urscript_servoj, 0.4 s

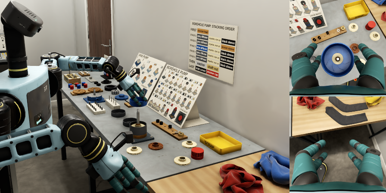R joints 84 96 -75 127 -93 57 -76, 475 -330 241, 60 22 -77, 34 -94 0, 56, tips 19 -36 131, 19 36 131, -19 36 131, -19 -36 131. L joints 87 114 -85 127 -106 55 -61, 425 485 213, 63 12 -77, 19 -98 0, 100, tips 19 58 131, 19 -58 132, -19 -50 132, -19 49 133. Torso joints 698. Base. Camera 549 -1050 708, -6 95 -30, 100 7 0
servoj([1.4588, 1.6752, -1.3113, 2.2193, -1.6268, 0.9993, -1.3266]) # right
rq_move(126) # right
set_thumb([0.019, -0.036, 0.131]) # right
set_index([0.019, 0.036, 0.131]) # right
set_middle([-0.019, 0.036, 0.131]) # right
set_ring([-0.019, -0.036, 0.131]) # right
servoj([1.5246, 1.9953, -1.4826, 2.2149, -1.8459, 0.9663, -1.0625]) # left
rq_move(27) # left
set_thumb([0.019, 0.058, 0.131]) # left
set_index([0.019, -0.058, 0.132]) # left
set_middle([-0.019, -0.050, 0.132]) # left
set_ring([-0.019, 0.049, 0.133]) # left
set_torso([0.698])
set_base([0.000, 0.000, 0.0000])

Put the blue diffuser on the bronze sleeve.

rq_move(125) # right
set_thumb([0.019, -0.037, 0.131]) # right
set_index([0.019, 0.037, 0.131]) # right
set_middle([-0.019, 0.037, 0.131]) # right
set_thumb([0.019, 0.058, 0.132]) # left
set_middle([-0.019, -0.033, 0.133]) # left
set_ring([-0.019, 0.033, 0.133]) # left
